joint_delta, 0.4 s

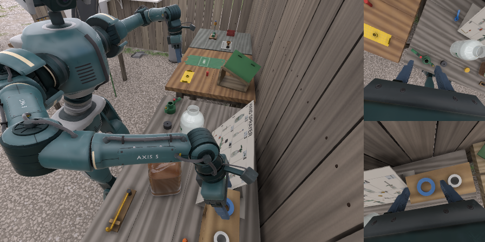R joints 98 39 -104 65 88 -62 28, 668 -307 264, 42 0 -91, 0 -100 0, 78. L joints 106 85 -88 126 -86 97 -127, 360 359 337, 17 2 -98, 20 -98 1, 54. Torso joints 439. Base. Camera 594 -553 746, -16 72 -68, 97 25 3

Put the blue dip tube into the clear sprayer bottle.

R465492502481489529495500 B500500500
